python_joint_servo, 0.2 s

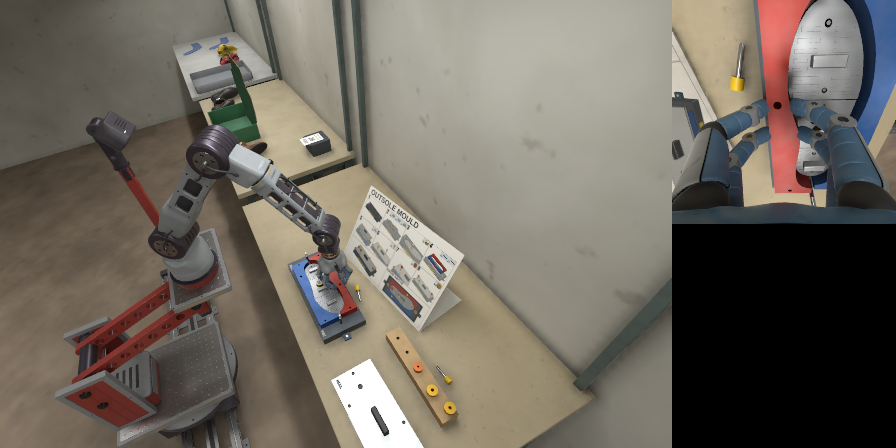R joints 35 34 108 1 38 144, 733 -299 60, 0 1 -100, -100 -1 0, 18, tips 18 -22 145, 18 13 146, -18 22 146, -18 -22 146. Torso joints 378. Base. Camera 529 -1001 1035, 23 68 -69, 90 -42 -11
arm.servo_j([0.602, 0.601, 1.886, 0.017, 0.664, 2.512])
arm.gripper.move(0.018)
arm.move_thumb(0.018, -0.022, 0.145)
arm.move_index(0.018, 0.013, 0.146)
arm.move_middle(-0.018, 0.022, 0.146)
arm.move_ring(-0.018, -0.022, 0.146)
torso.move(0.378)
base.move(0.000, 0.000, 0.000)

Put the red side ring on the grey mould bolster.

arm.servo_j([0.604, 0.609, 1.886, 0.025, 0.657, 2.504])
arm.gripper.move(0.004)
arm.move_thumb(0.018, 0.010, 0.130)
arm.move_index(0.018, -0.029, 0.117)
arm.move_middle(-0.018, -0.022, 0.119)
arm.move_ring(-0.018, 0.023, 0.118)
